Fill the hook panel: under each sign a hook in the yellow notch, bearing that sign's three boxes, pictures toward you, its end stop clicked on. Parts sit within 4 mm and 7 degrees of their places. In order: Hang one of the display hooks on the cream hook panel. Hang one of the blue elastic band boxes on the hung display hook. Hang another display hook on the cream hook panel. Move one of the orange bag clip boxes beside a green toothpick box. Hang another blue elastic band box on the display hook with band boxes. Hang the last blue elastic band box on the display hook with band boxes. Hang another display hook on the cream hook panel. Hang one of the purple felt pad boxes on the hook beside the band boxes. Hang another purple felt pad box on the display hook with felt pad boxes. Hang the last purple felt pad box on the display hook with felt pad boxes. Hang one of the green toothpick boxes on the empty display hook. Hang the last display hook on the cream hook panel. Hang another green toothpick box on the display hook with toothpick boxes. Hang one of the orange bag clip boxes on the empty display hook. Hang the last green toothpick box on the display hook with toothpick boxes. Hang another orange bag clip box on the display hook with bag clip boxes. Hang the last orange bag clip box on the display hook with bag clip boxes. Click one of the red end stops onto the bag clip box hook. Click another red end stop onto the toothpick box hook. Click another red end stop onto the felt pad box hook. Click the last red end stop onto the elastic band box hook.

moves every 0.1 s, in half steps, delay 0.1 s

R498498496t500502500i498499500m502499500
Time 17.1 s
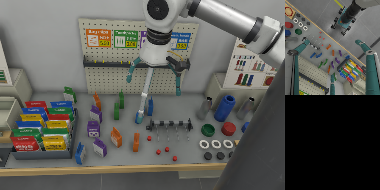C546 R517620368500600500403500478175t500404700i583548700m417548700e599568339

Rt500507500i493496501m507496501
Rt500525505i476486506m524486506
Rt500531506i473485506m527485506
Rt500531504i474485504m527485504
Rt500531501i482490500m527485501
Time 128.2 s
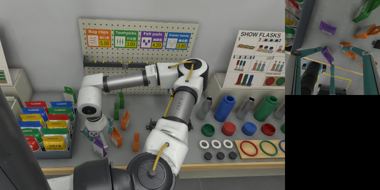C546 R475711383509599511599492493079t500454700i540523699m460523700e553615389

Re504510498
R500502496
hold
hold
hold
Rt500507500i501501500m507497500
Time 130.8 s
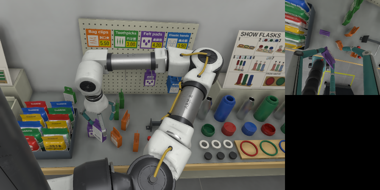C546 R476681385507599510597495477067t500462700i540524699m469518700e558601385

R557428551496588508500
R561454557496590506500e564498458
R563472559496590506500e558506461
R563486559496590504500e550510465
R561494559496590504500e544512467
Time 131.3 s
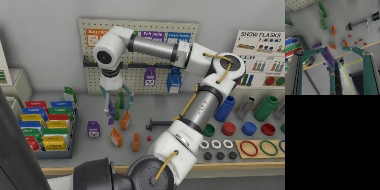C546 R489669396505600503564499423067t500462700i540524699m469518700e570599376

R561498559496590502500
R561498559496590500500
R561498557496588498500
R561498559496588498500
R563498559496588498500
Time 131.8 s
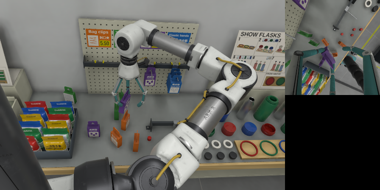C546 R502669409504600496503496400067t500462700i540524699m469518700e578601371

R565498560494590496500
R568502562494590494500e510502491
R570508566494590494500
R574516570496584492500
R574526568496578492500
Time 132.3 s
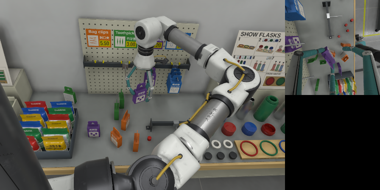C546 R517670422501599489440492420067t500462700i540524699m469518700e580603369

R563530557496560494500
R544526542498540496500
R523514523500520496500
R508504508
hold
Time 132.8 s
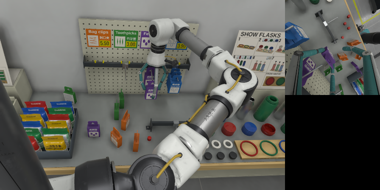C546 R528676432500599486416492446067t500462700i540524699m469518700e580605370

hold
hold
hold
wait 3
R498496508498502502500
R497496518
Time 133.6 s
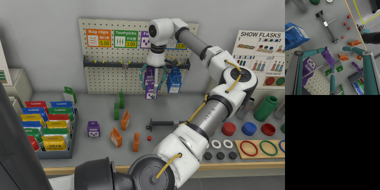C546 R528676432501599486416493446067t500462700i540524699m469518700e580605370

R498496532496500502500
R496496540
R495496554
R492496567502500500500
R494496564
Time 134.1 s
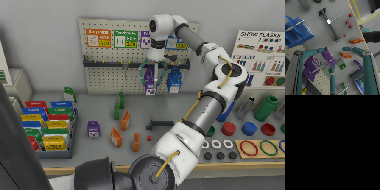C546 R528675441499599484416491447067t500462700i540524699m469518700e575605374

R493496552
R496500530
R497502512
hold
R500500496
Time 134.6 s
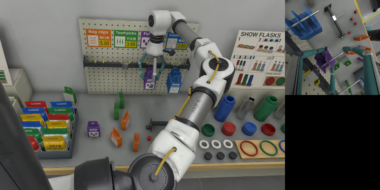C546 R527676450499599484416491447067t500462700i540524699m469518700e567605380

hold
R498498496
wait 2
Rt500492500m493504500
Rt500491501m493504501
Rt500491501m493505501
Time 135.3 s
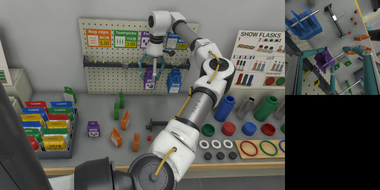C546 R527676450499599485416491447069t500461700i540524699m468518700e567606380

Rt500495500m495504500
Rt500499499m497502499
Rt500501499
hold
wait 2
R500488472
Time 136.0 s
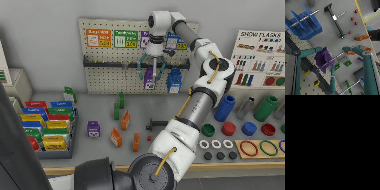C546 R527676450499599485416491447081t500453699i540524699m460524700e567606380

R501478446
R497472410e558488455
R488474389502500500500
R467488374504500500500
R447504373508500502500
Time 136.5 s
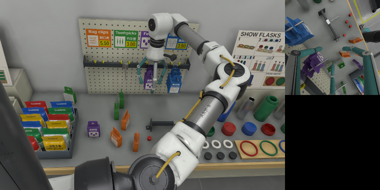C546 R526672435500599486416492446081t500453699i540524699m460524700e576604373

R421520384510500501500
R400530399512500501500
R381538418514500501500e487498513
R368544433516498501500
R363546441518498501500
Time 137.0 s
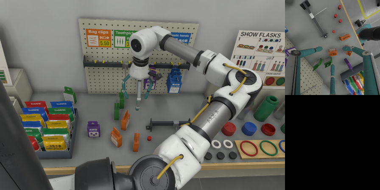C546 R507678415500600496416498446081t500453699i540524699m460524700e582605368

R361546444518498503500
R361546446516500503500
R361546446516500503500e407496563
R367544447514500501500e401492562
R377542453512498501500
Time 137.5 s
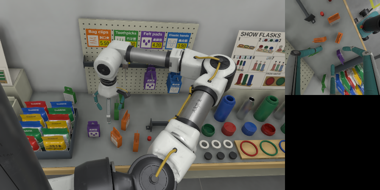C546 R478688404499600509416504445081t500453699i540524699m460524700e567603380

R402532463508500502500
R430522472
R463510484502500502500
hold
R496498496
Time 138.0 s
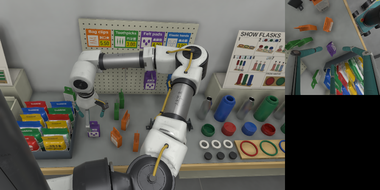C546 R461694399499599513416507446081t500453699i540524699m460524700e548602389

hold
hold
R500524498
R502552498502498500500
R502584498
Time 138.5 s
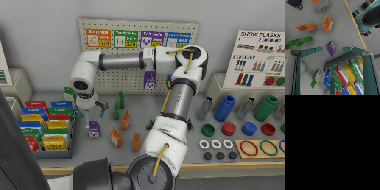C546 R461696398499599513416506445081t500453699i540524699m460524700e548603389

R500596498e495546510
R500586498e492540508
R498566498
R500538498
hold
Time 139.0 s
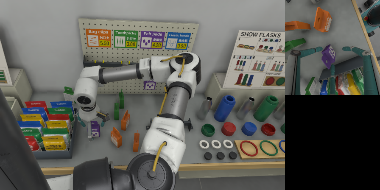C546 R462714399499599514417507445081t500453699i540524699m460524700e546611392

hold
hold
Rt500506500m507496499
hold
Rt500506500m506496500
Rt500505500m504497500
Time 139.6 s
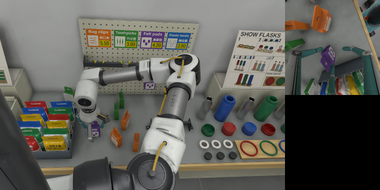C546 R462715399499599514417507445074t500458700i540524699m465521699e546612392

Rt500503500m504497500
Rt500502500m505497500
Rt500503500m505496500
Rt500504500
Rt500505499m505494499
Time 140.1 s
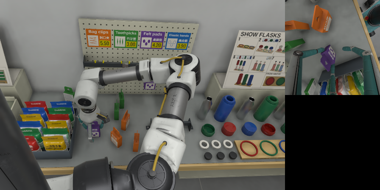C546 R462715399499599514417507445068t500461700i540524699m469519700e546612392

Rt500506499m505493499
Rt500506499
Rm504492499
hold
hold
